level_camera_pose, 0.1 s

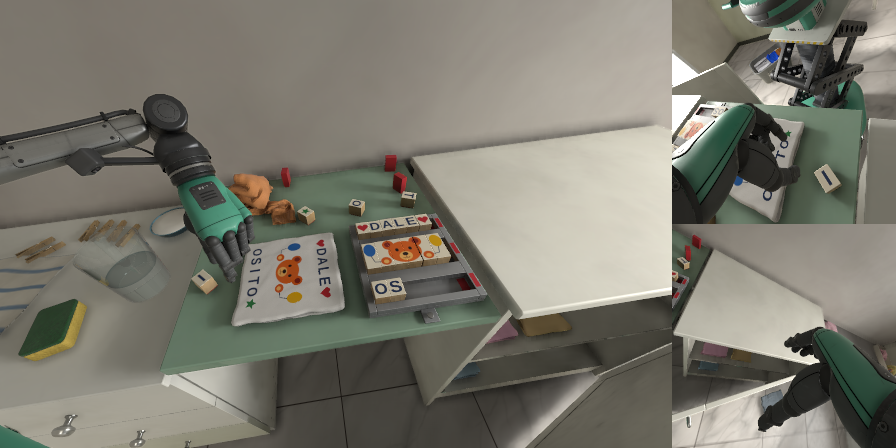R 453 66 33, 0 100 0, 24 0 97, 96, tips 15 -12 123, 21 106 124, 4 106 125, -13 107 122, -28 104 102. L -206 310 238, -13 98 -14, -72 0 69, 24, tips 15 -19 125, 15 -74 126, 7 -43 74, -10 -40 66, -21 -39 60. Base. Head 15 28. Camera 378, -5 69 72, 100 7 0
R613516258500600500524500597096t500500500i500500500m500500500r500500500l500500500 L448578310487598486428500569024t500500500i500500500m500500500r500500500l500500500 B500500500 E500500

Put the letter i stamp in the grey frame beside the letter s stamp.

L437580311489598486420500560024t500501500
